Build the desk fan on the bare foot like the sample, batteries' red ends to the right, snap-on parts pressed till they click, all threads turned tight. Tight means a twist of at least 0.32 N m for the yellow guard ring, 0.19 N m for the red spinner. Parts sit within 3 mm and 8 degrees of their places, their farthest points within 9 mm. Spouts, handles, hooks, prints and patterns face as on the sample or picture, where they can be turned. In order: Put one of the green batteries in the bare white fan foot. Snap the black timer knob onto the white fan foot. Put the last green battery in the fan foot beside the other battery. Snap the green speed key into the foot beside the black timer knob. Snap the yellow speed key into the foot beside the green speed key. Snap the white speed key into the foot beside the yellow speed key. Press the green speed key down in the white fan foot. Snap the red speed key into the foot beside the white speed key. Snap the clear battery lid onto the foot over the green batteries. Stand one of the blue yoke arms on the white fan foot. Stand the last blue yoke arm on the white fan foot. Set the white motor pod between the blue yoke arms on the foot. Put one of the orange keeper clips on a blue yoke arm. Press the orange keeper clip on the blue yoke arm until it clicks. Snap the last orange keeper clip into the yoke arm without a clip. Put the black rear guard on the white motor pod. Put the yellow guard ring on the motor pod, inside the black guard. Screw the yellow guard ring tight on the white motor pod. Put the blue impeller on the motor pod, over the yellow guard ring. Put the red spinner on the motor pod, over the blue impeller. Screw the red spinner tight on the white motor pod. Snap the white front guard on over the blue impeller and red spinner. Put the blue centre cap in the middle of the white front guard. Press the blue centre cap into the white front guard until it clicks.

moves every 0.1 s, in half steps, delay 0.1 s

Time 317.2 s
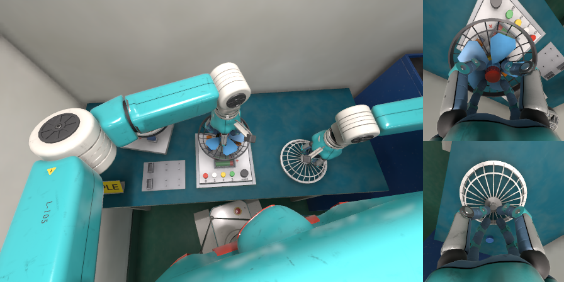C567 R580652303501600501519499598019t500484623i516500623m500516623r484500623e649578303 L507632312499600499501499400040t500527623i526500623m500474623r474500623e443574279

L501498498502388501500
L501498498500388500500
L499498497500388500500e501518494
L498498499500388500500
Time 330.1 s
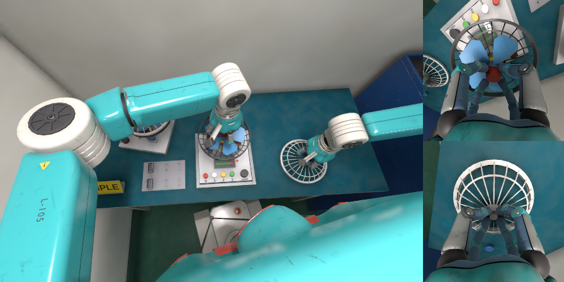C567 R580660303501600501519499598014t500487623i514500623m500514623r485500623e648583302 L508632312500600499404500471032t500523622i522500622m500478622r477500622e443568281

Rt500506497i492500497m500491496r508500496
Rt500517489i476500484m500474483r525500483
Rt500526479i465500469m500463468r535500468 Lr499500500
Rt500525481i466500470r534500470 Li501500500
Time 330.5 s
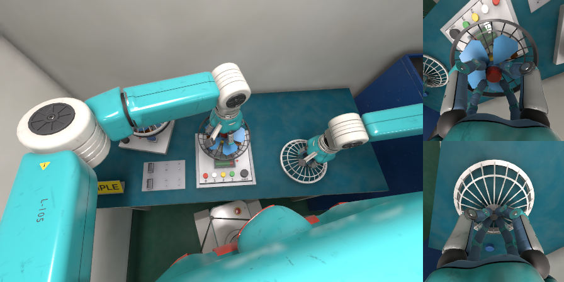C567 R580660303501600501519499598011t500489623i513500623m500513623r488500623e648583302 L507633312500600499404500471039t500526623i526500623m500474623r474500623e443568281

hold
Rt500525480i465500468m500463467r534500469
Ri464500467m500463465r535500468
Rm500463466
hold
Rt500526479i464500466m500462465r535500467
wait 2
R500486500 L500486500
R500468500 L496476498
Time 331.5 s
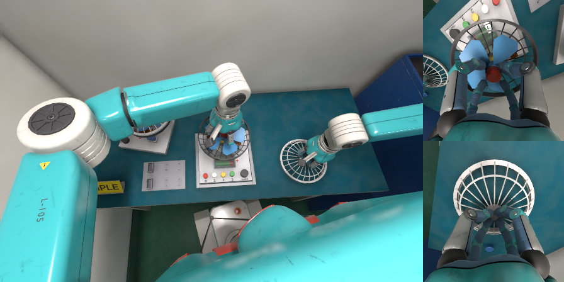C567 R580660303501600501519499598008t500490622i512500622m500512622r490500622e648584302 L507633312500600499404500471039t500526623i527500623m500474623r473500623e443568281

R501438498 L488472494
R499410497 L471472490t500505500i504500500m500495500r496500500
R493386501500496500500 L446474484500498500500
R481378502498492499500e490434529 L421478478502492501500
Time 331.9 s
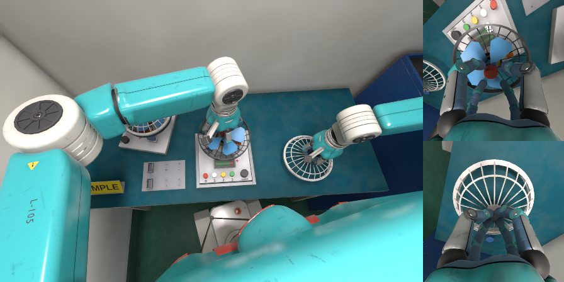C567 R580648303500600501519499598008t500490622i512500622m500512622r490500622e650577304 L504628311500600499404500471041t500527623i527500623m500473623r473500623e440565280

R453388505498490499500i463501465m501462464r535501467e459450546 L404482472502486501500
R421406509500488500500 L393480468500482500500
R397432513500486500500 L390480469500480500500e407480437
R384452517500484500500 L390478469500478500500e412474431
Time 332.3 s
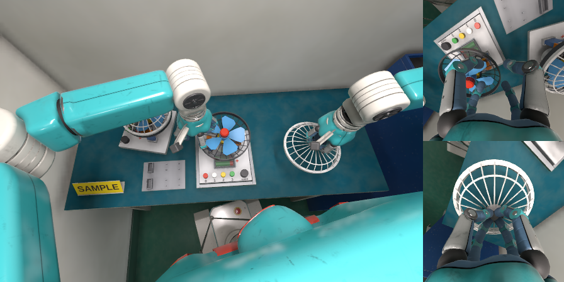C567 R570625304500600501512499599008t500490622i512500622m500512622r490500622e642567313 L485624306500600500407500463049t500531623i531500623m500469623r469500623e422562272

R377464516500484500500 L391478467500480500500e421474426
R376466515500484500500 L393478468500482500500
R375466517500486500500 L404482472500488500500
R375468517500488500500 L422484476500494500500
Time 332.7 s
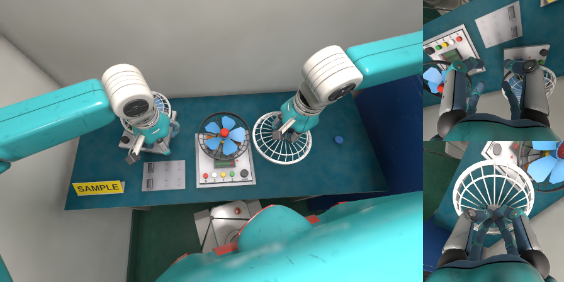C567 R544616308500600500500500600008t500490622i512500622m500512622r490500622e614567324 L461620300500600501414500449049t500531623i531500623m500469623r469500623e404557256

R377474516502490501500 L447488484
R382480516501492503500i463501464m501462464r535501467 L469490491
R403496514i463501464m501462464r535501467 L487494495
R430514509i463501465m501462464r535501468
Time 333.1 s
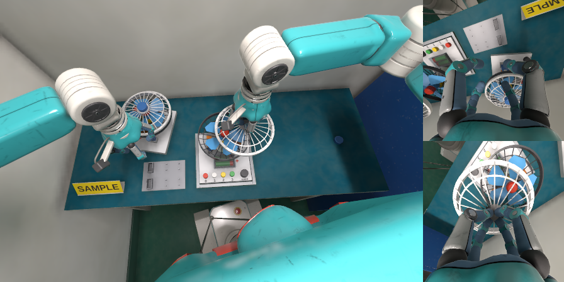C567 R517611312501600500492500600008t500490622i512500622m500512622r490500622e588564326 L449617296500600501415500447049t500531623i531500623m500469623r469500623e397554246

R462526505i463501465m501462464r535501468 L501498498
R487528500i463501464m501462464r535501467
R500518500t501526479i463501464m501462464r535501467
Rt501526479i463501465m501462464r535502468
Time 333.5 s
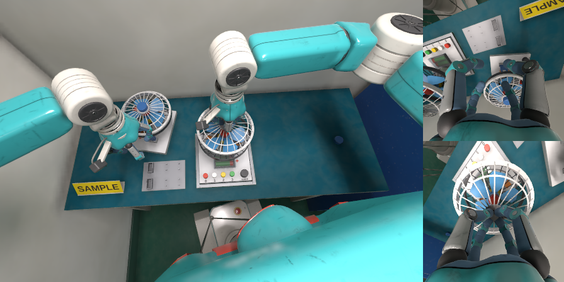C567 R508615314500600500492500600008t500490622i512500622m500512622r490500622e579567324 L448617296500600501415500447049t500531623i531500623m500469623r469500623e397554245

Ri463501465m501462464r535502468
Rt501526479i463502464m502462464r535502468
Rt501526479i463502464m502462464r535502468
Rt501526479i463502464m502462464r535502468
Rt501526479i463502464m502462464r535502468
Rt501525479i463502464m502462464r535502468
Rt501525479i463502464m502462464r535502468
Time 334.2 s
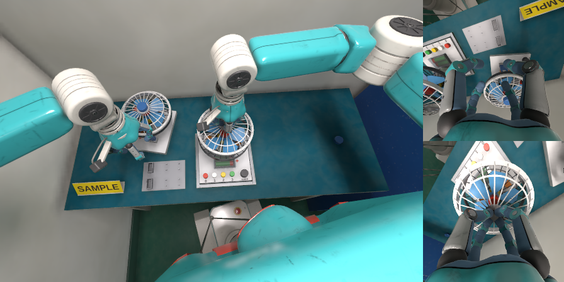C567 R508617314500600500492500600008t500490622i512500622m500512622r490500622e579567324 L448617296500600501415500447049t500531623i531500623m500469623r469500623e397554245

Rt501525480i463502464m502462464r535502468
R499498497t501526479i462502462m502461461r536502466
R497500496503498499500t501527478i462502461m502460460r536502465
R496504494505496498500i462502461m502460460r536502466
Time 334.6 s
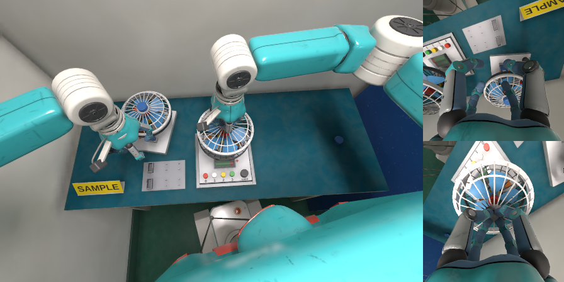C567 R508617314500600500492500600008t500490622i512500622m500512622r490500622e579567324 L448617296500600501415500447049t500531623i531500623m500469623r469500623e397554245

R498514495t501527479i462502461m502460461r536502466
R497524496503500499500t501526479i462502461m502460461r536502466
R499524497t501526479i462502461m502460461r536502466
R501516498t501526479i462502461m502460461r536502466
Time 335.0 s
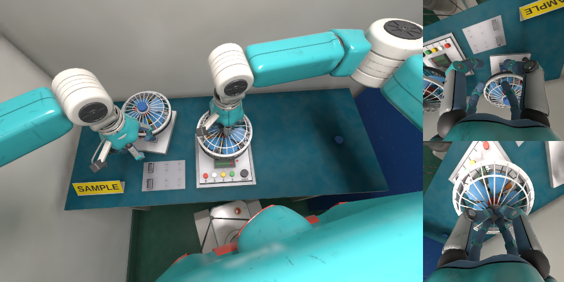C567 R507620313501600503491497600008t500490622i512500622m500512622r490500622e578568323 L448617296500600501415500447049t500531623i531500623m500469623r469500623e397554245

Rt501526479i462502461m502460461r536502466
Rt501526479i462502461m502460461r536502466
Rt501526479i461502461m502460461r536502466
Rt501526479i461502460m502460460r536502466
R501498498t501526479i461502460m502460460r536502466
R501502498t501526479i461502460m502460460r536502466
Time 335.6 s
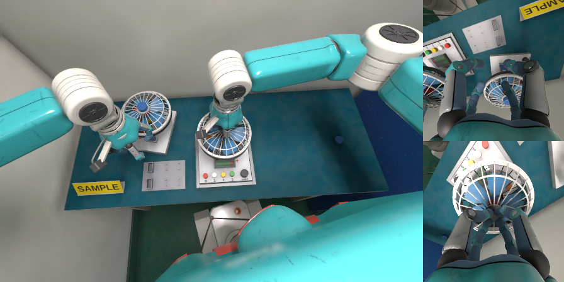C567 R507623313501600503491497600008t500490622i512500622m500512622r490500622e578570323 L448617296500600501415500447049t500531623i531500623m500469623r469500623e397554245

R501506498t501526479i461502460m502460460r536502466
R499508497t501526479i461502460m502460460r536502466
R499508497t501526479i461502460m502460460r536502466
R501508498t501526479i461502460m502460460r536502466
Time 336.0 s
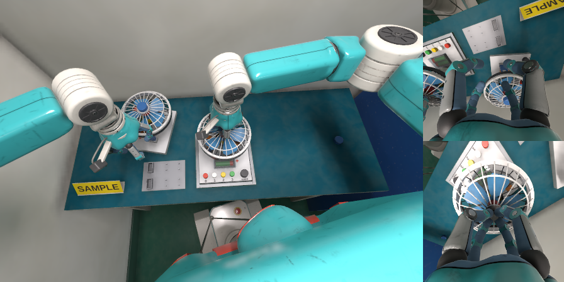C567 R507624313501600503491497600008t500490622i512500622m500512622r490500622e578571323 L448617296500600501415500447049t500531623i531500623m500469623r469500623e397554245

R503508499t501526479i461502460m502460460r536502466
R503508499t501526479i461502460m502460460r536502466
R503510499t501526479i461502460m502460460r536502466
R503514499t501526479i461502459m502460460r536502466
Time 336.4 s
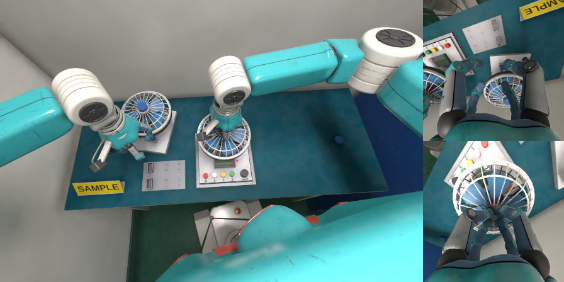C567 R507626313501600503491497600008t500490622i512500622m500512622r490500622e578572322 L448617296500600501415500447049t500531623i531500623m500469623r469500623e397554245

R504516497t501526479i462502460m502460460r536502466
R504522497t501526479i462502461m502460460r536502466
R503526499t500527477i462500464m500461462r537500463
R503530499498500499500
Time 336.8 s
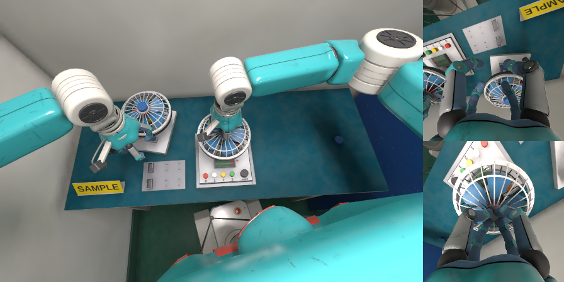C567 R507626313500600504491496599008t500490621i511500622m500512622r490500622e578572322 L448617296500600501415500447049t500531623i531500623m500469623r469500623e397554245

R504534497
R499498502500500500500
R500498500499500497500
R500500500
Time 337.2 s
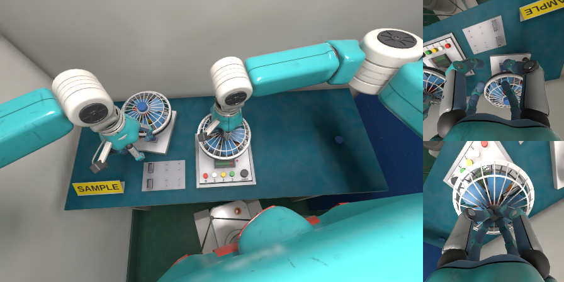C567 R507626314500600504490496599008t500491621i512500622m500512622r490500621e579572322 L448618296500600501415500447049t500531623i531500623m500469623r469500623e397554245

hold
hold
hold
R504498497t500523483i467500472m500466471r532500472
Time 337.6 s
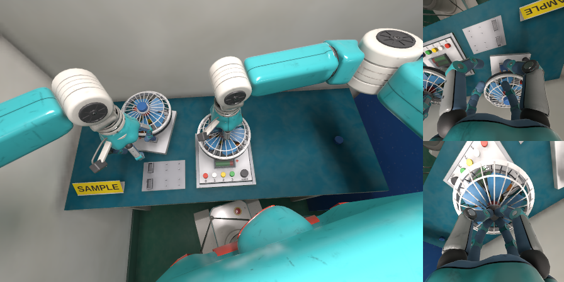C567 R507626314500600504490496599008t500491621i512500622m500512622r490500622e578572322 L448617296500600501415500447049t500531623i531500623m500469623r469500623e397554245

Rt500509495i485500492m500484492r515500492
R502498496t500499500i500500501m500500501r499500500
Rt500498500i501500500m500502500r498500500
Rt500498499i502500499m500503499r498500499
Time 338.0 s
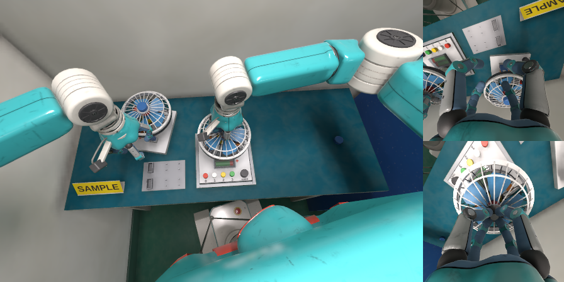C567 R507626313500600504490496599011t500488622i513500623m500513623r488500623e579572322 L448617296500600501415500447049t500531623i531500623m500469623r469500623e397554245

Rt500497499i503500499m500504499r497500499
R501498498t500493500i507500500m500506500r493500500
R501496498t500494501i508500501m500507501r492500501
R501484498t500495502i508500502
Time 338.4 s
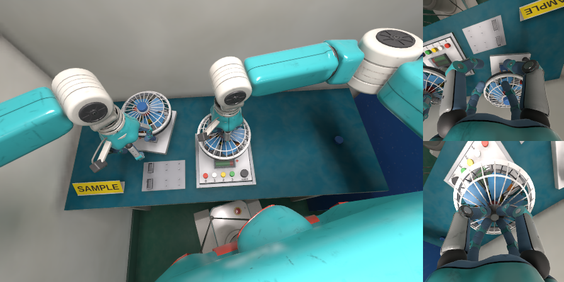C567 R507626313501600503490497599021t500483621i517500622m500518622r484500622e579572322 L448617296500600501415500447049t500531623i531500623m500469623r469500623e397554245

R501470498t500497502i506500502m500502501r497500501
R501452498i501500501
R505442498t500495500i503500500m500504500r495500500
R522452500500502500500t500493500i505500500m500507500r492500500
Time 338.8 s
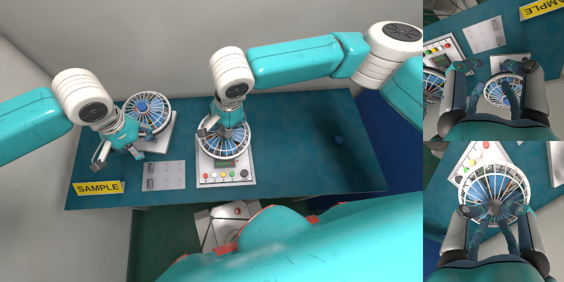C567 R508619313500600504490496599029t500479623i523500623m500521623r479500623e579569323 L448617296500600501415500447049t500531623i531500623m500469623r469500623e397554245

R545476500500504500500
R574502504498510499500
R595524508498514499500
R607538510499520502500
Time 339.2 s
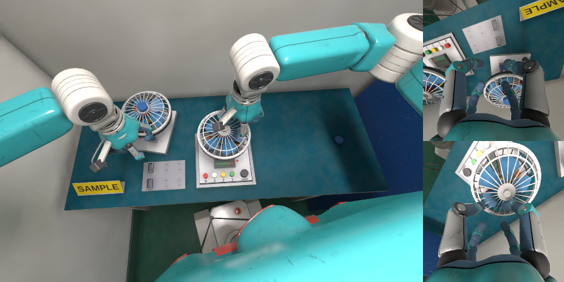C567 R519616314501600503496497600042t500472623i528500624m500528623r472500623e587567325 L448617296500600501415500447049t500531623i531500623m500469623r469500623e397554245

R610544509499524502500
R611544507498528499500e611516485
R609544506498530499500
R610546509500534500500
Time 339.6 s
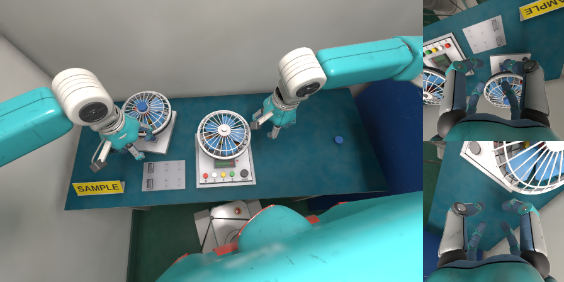C567 R543626316500600502514498599042t500472623i528500624m500528623r472500623e611572324 L448617296500600501415500447049t500531623i531500623m500469623r469500623e397554245

R610546509500534500500
R610546509498534499500
R608544508497534501500
R610546509500534500500
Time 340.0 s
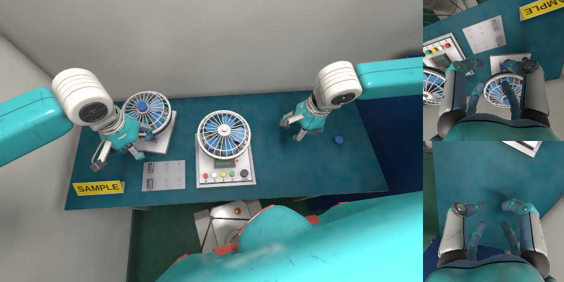C567 R567636318501600501539499592042t500472623i528500624m500528623r472500623e635574315 L448617296500600501415500447049t500531623i531500623m500469623r469500623e397554245

R610546509500532500500
R609544511498528499500e572474442
R609544511498524499500e561468446
R610546509500520500500e555470445
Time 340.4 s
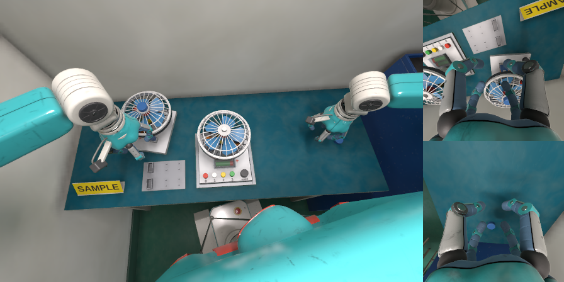C567 R591647321501600500558500581042t500472623i528500624m500528623r472500623e654570302 L448617296500600501415500447049t500531623i531500623m500469623r469500623e397554245

R606548507500514500500e545472451
R595544508500508500500
R577538508
R550532503
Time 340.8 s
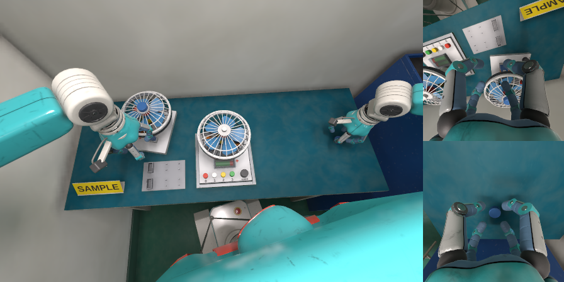C567 R612657322501600500566500576042t500472623i528500624m500528623r472500623e663564292 L448617296500600501415500447049t500531623i531500623m500469623r469500623e397554245

R525524499
R507512499
hold
hold
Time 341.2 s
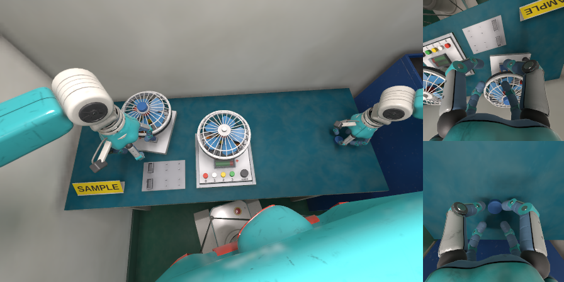C567 R617661323501600500565500576042t500472623i528500624m500528623r472500623e665565289 L448617296500600501415500447049t500531623i531500623m500469623r469500623e397554245

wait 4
R500504500
R499512502
R499522502502502501500
R499528502
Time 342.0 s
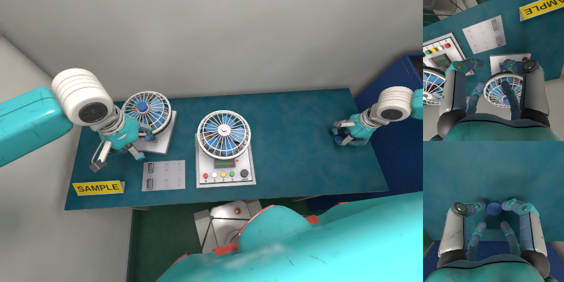C567 R617662323501600500565500576042t500472623i528500624m500528623r472500623e664566290 L448617296500600501415500447049t500531623i531500623m500469623r469500623e397554245

R500524500
R503514499501500498500t500505500i495500500m500496500r504500500
R501506498t500512500i488500500m500488500r511500500
Rt500509500r511500500
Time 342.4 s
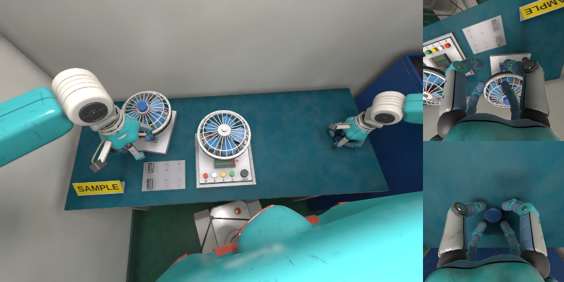C567 R617668323501600501566499575041t500473623i527500624m500527623r472500623e664570290 L448617296500600501415500447049t500531623i531500623m500469623r469500623e397554245

Rt500506499i493500499m500494499r505500500
hold
Rt500510495i486500493m500486493r512500494
Rt500517491i476500487m500476487r523500488
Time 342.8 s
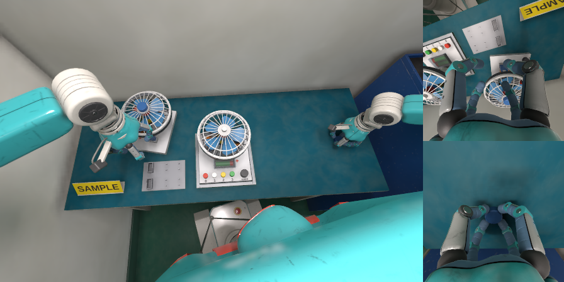C567 R617668323501600501566499575027t500481624i520500624m500521624r479500624e663570290 L448617296500600501415500447049t500531623i531500623m500469623r469500623e397554245

Rt500520489i473500483m500471483r527500484
Rt500521488i472500482m500471482r527500483
Ri471500482m500471482r527500483
Ri472500482
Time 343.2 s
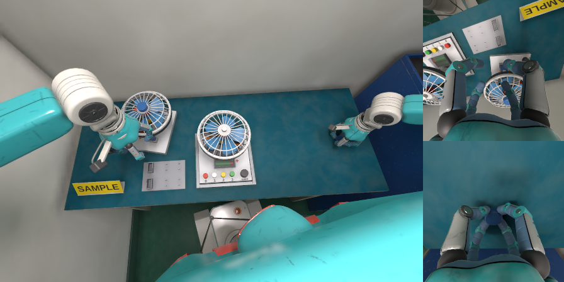C567 R617668323501600501566499575022t500483623i517500623m500519622r482500622e663570290 L448617296500600501415500447049t500531623i531500623m500469623r469500623e397554245

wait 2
R500486500
R498472499
R487460498
R472454497500498500500
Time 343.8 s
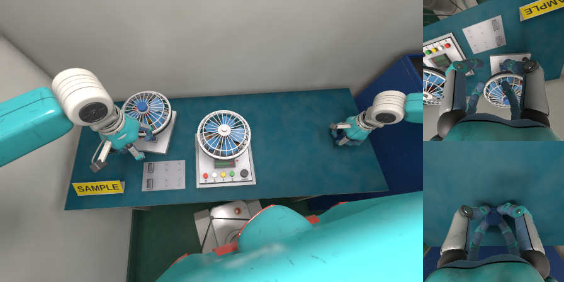C567 R617667324501600501566499575022t500483623i517500623m500519622r482500622e664569290 L448617296500600501415500447049t500531623i531500623m500469623r469500623e397554245

R445448494500494500500
R417448491500488500500
R400450489500480500500
R395450489500474500500
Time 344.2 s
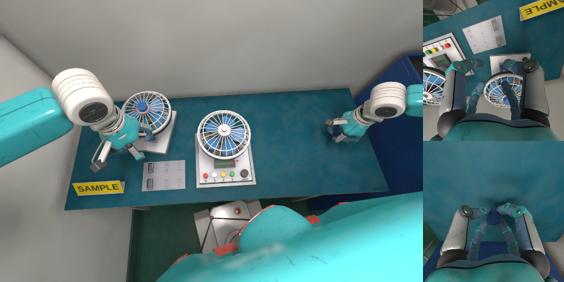C567 R605656322501600501563499578022t500483623i517500623m500519622r482500622e662567294 L448617296500600501415500447049t500531623i531500623m500469623r469500623e397554245

R394448489500468500500e444518557
R394448489500464500500
R394450489498460499500
R394450489497458501500
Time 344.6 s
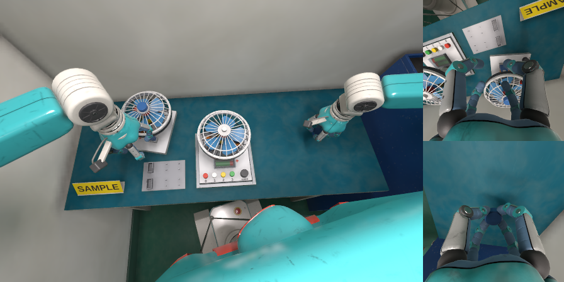C567 R582645320501600501543498590022t500483623i517500623m500519622r482500622e650572305 L448617296500600501415500447049t500531623i531500623m500469623r469500623e397554245

R397452490499456502500
R395450489502454501500
R396452488500456500500
R395452489500458500500
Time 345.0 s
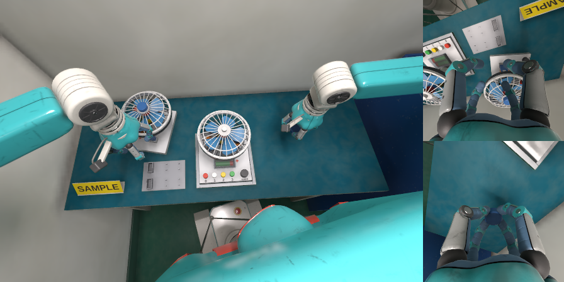C567 R559635318500600501512499599022t500483623i517500623m500519622r482500622e631574317 L448617296500600501415500447049t500531623i531500623m500469623r469500623e397554245

R395450489500462500500e395482534
R394448489500464500500e390476527
R392450488499468502500e390476518
R392452488499472502500
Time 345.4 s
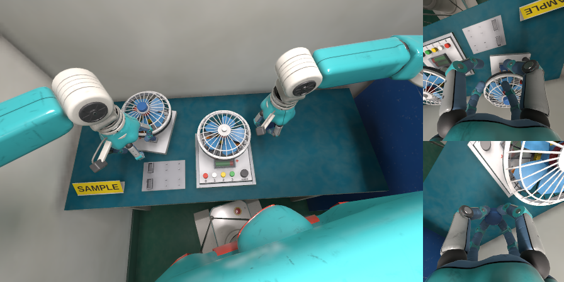C567 R536625317501600501482499598022t500483623i517500623m500519622r482500622e608571325 L448617296500600501415500447049t500531623i531500623m500469623r469500623e397554245

R397456490502480501500
R404466490502488501500
R424490491500494500500
R449510494
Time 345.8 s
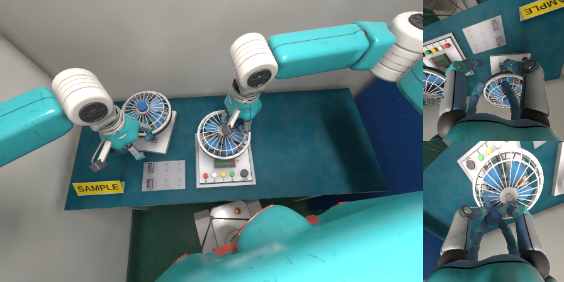C567 R514616314500600501467499594022t500483623i517500623m500519622r482500622e585566325 L448617296500600501415500447049t500531623i531500623m500469623r469500623e397554245

R475522496
R492524498501500503500
R501514498
hold
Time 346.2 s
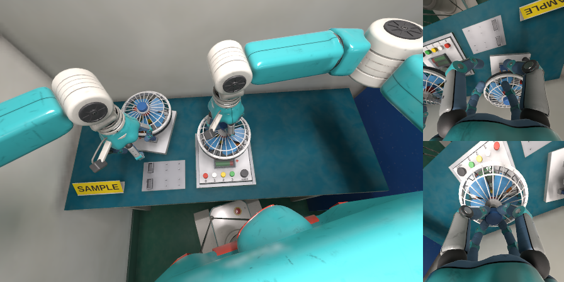C567 R507620314500600501466500594022t500483623i517500623m500519622r482500622e578568323 L448617296500600501415500447049t500531623i531500623m500469623r469500623e397554245

R501498498
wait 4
R501498498
R501502498
R501506498500498500500t500520489i473500483m499472483
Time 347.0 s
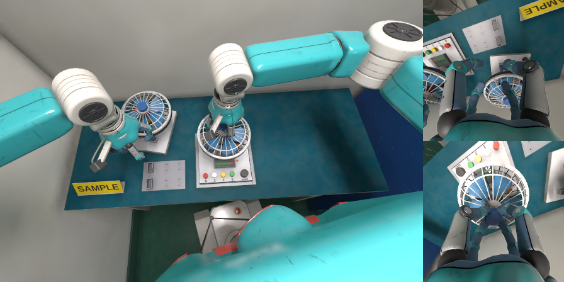C567 R507621314500600501466499594022t500483623i517500623m500519622r482500622e579569323 L448617296500600501415500447049t500531623i531500623m500469623r469500623e397554245

R501508498
R501508498499500502500
R501508498
R501508498500500500500
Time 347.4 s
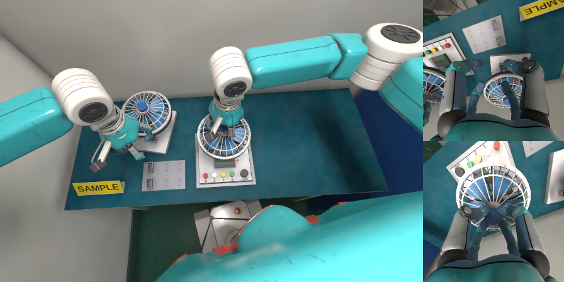C567 R507623314499600500465500594022t500483623i517500623m500519622r482500622e579570323 L448617296500600501415500447049t500531623i531500623m500469623r469500623e397554245

R501508498
R501508498
R501508498
R501508498
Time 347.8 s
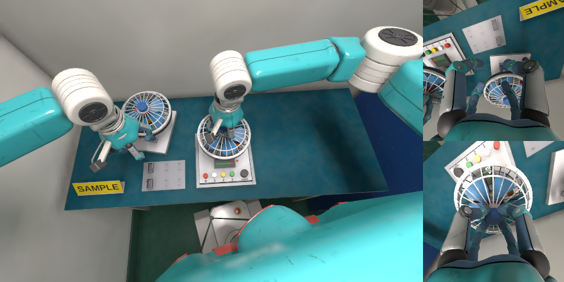C567 R507625314499600500465500594022t500483623i517500623m500519622r482500622e579572323 L448617296500600501415500447049t500531623i531500623m500469623r469500623e397554245

R501508498
R503512499t500519489i474501484m499472484r526501484
R503516499
R503520499i473501483m499472483
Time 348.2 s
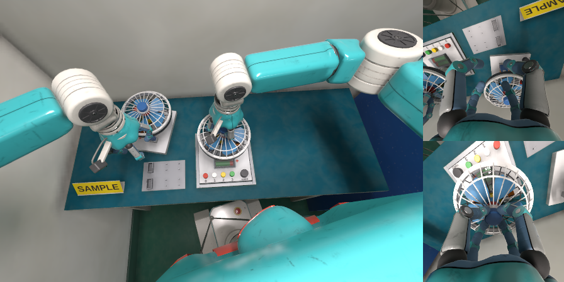C567 R507626314499600500465499594022t500483622i517500622m500519622r482500622e579572323 L448617296500600501415500447049t500531623i531500623m500469623r469500623e397554245

R503524499t500520488i472500481m500471482r527500483
R503530499
R504534502t500521488i470500480m500469481r529500482
R499498502500500500500t500524485i467500476m500466477r532500478
R502498501i466500475m500466476r532500477
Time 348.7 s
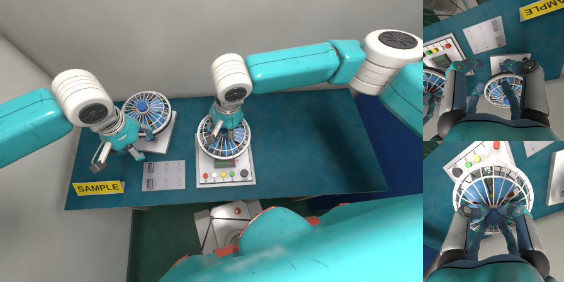C567 R507626314499600501465499594022t500484622i517500622m500519622r482500622e579572322 L448617296500600501415500447049t500531623i531500623m500469623r469500623e397554245

R502502501500500500500
R504500497
hold
hold
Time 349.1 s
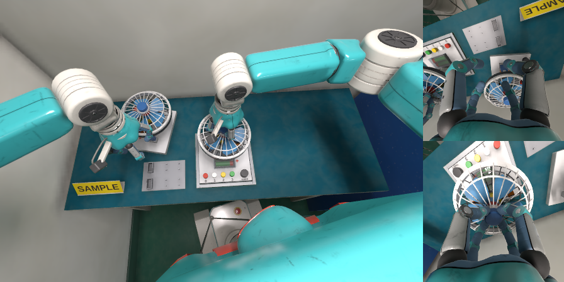C567 R507626314499600500465499594022t500484622i517500622m500519622r482500622e579572323 L448617296500600501415500447049t500531623i531500623m500469623r469500623e397554245

Ri467500477m500467477r532500479
hold
Rt500522487i470500480m500469480r529500481
R503500499t500510495i485500493m500484493r515500493
R503498499t500499500i499500500m500500501r500500501
Rt500498500i501500500m500501500r499500500
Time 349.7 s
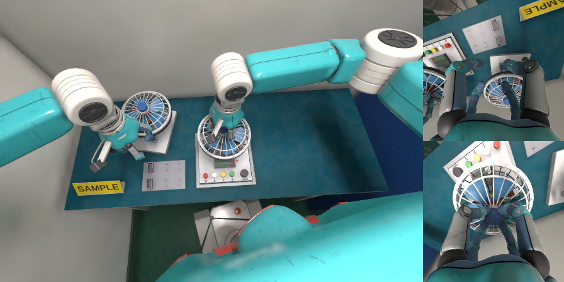C567 R507626314499600500465499594023t500483622i518500623m500519623r481500622e579572323 L448617296500600501415500447049t500531623i531500623m500469623r469500623e397554245

Rt500498500i502500500m500502500r498500500
Rt500497499i503500499m500503499r497500499
Rt500492500i509500500m500508500r492500500
Ri510500500m500510500
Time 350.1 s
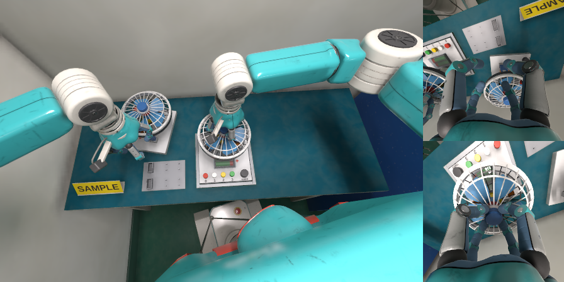C567 R507626314499600500465499594029t500479622i521500622m500522622r478500622e580572323 L448617296500600501415500447049t500531623i531500623m500469623r469500623e397554245

R501496498t500494501i510500501m500506501r495500501
R501488498i504500501
R501480498501500498500i500500501
R500474500i499500500m500499500r499500500
